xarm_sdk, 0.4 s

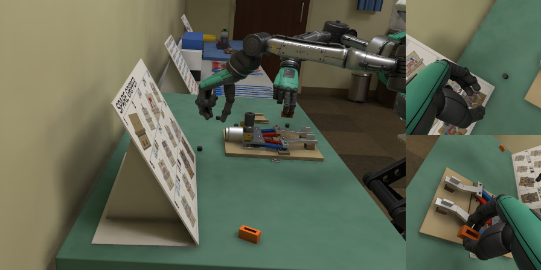R 460 -100 85, 1 -1 -100, 22 98 -1, 13, tips 15 32 124, 24 60 126, 7 61 125, -10 42 56, -22 42 51. L 700 145 135, 0 0 -100, -86 51 0, 25, tips 15 -27 124, 24 -67 125, 6 -67 125, -10 -40 66, -21 -39 60. Base. Camera 745 1142 446, -1 -94 -35, -100 -1 5
right.set_servo_cartesian([460.3, -99.5, 84.9, -179.5, 0.7, 167.6])
right.set_gripper_position(117)
right.move_thumb(15.2, 32.2, 124.5)
right.move_index(24.3, 59.7, 125.7)
right.move_middle(6.6, 61.1, 125.0)
right.move_ring(-9.9, 42.3, 56.1)
right.move_little(-21.8, 41.7, 50.7)
left.set_servo_cartesian([700.4, 144.8, 135.3, -180.0, -0.3, -120.5])
left.set_gripper_position(223)
left.move_thumb(15.2, -26.6, 124.4)
left.move_index(23.8, -67.1, 125.1)
left.move_middle(6.2, -66.7, 124.9)
left.move_ring(-9.8, -40.4, 66.1)
left.move_little(-21.5, -38.8, 59.7)
base.move(0.0, 0.0, 0.0)

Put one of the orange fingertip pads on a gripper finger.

right.set_servo_cartesian([415.1, -43.8, 83.8, -179.4, 0.2, 177.6])
right.set_gripper_position(3)
right.move_thumb(17.7, 46.3, 119.6)
right.move_index(22.4, 50.7, 122.7)
right.move_middle(5.8, 55.8, 122.9)
right.move_ring(-10.0, 42.9, 56.1)
right.move_little(-21.1, 40.9, 51.1)
left.set_servo_cartesian([700.4, 144.9, 134.7, -180.0, -0.3, -120.5])
left.set_gripper_position(222)
left.move_thumb(15.1, -26.8, 124.4)
left.move_ring(-9.9, -40.3, 65.9)
left.move_little(-21.3, -38.8, 59.6)
base.move(-0.2, 0.1, 0.0)
